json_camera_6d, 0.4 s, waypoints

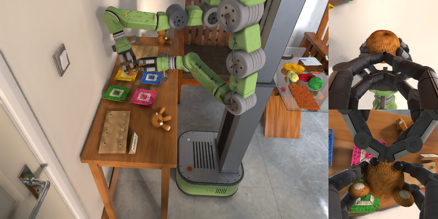R -161 -202 1155, 31 87 38, -5 41 -91, 44, tips 20 -29 145, 18 31 145, -18 32 145, -18 -30 145. L -124 -222 1139, -98 1 17, -16 39 -91, 0, tips 18 7 142, 18 -7 141, -18 -4 141, -18 5 141. Base. Camera 1643, 2 -72 -70
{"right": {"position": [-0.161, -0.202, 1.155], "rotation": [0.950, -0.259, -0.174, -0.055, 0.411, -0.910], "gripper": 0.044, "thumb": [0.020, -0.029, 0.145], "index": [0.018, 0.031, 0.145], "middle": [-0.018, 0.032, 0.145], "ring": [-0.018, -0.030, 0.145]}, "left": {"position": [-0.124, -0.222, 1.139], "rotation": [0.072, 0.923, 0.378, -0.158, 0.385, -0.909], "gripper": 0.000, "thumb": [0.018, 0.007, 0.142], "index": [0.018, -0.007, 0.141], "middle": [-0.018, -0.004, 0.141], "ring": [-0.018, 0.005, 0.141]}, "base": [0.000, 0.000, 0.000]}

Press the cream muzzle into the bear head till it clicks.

{"right": {"position": [-0.164, -0.206, 1.155], "rotation": [0.951, -0.256, -0.171, -0.054, 0.408, -0.911], "gripper": 0.029, "thumb": [0.018, 0.014, 0.121], "index": [0.018, -0.029, 0.105], "middle": [-0.018, -0.028, 0.104], "ring": [-0.018, 0.029, 0.104]}, "left": {"position": [-0.112, -0.221, 1.137], "rotation": [0.069, 0.921, 0.384, -0.159, 0.390, -0.907], "gripper": 0.000, "thumb": [0.019, -0.026, 0.116], "index": [0.018, 0.038, 0.099], "middle": [-0.018, 0.039, 0.099], "ring": [-0.018, -0.038, 0.099]}, "base": [0.000, 0.000, 0.000]}
